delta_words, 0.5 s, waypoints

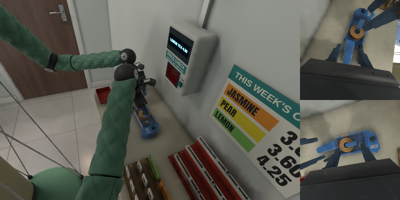R 8 514 515, 35 92 15, 40 0 -92, 62. L -15 536 628, 35 74 -57, -85 0 -52, 53. Camera 1470, 5 67 74, 100 -8 0

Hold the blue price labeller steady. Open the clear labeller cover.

R right 9 down 27 away 1 L right 8 down 35 near 13 open 1
